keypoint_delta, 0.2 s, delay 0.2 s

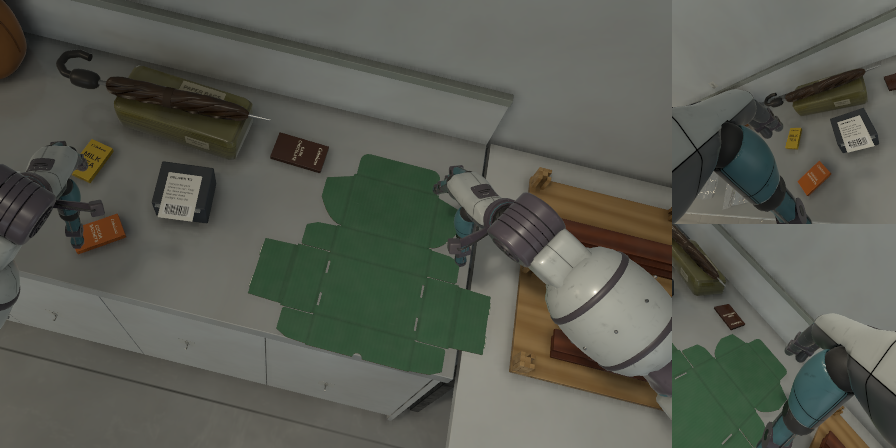R 309 1013 490, -1 100 2, -17 -2 99, 119, tips 21 -14 152, 30 130 154, 6 130 155. L -351 983 487, 0 100 1, 17 1 -99, 119, tips 22 14 152, 30 -130 154, 6 -130 154. Base. Camera 1342, 8 90 42, 100 -9 0

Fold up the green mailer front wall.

R499506501502498498502502498i500500500m500500500 L501507501499500498500502498 B500500500
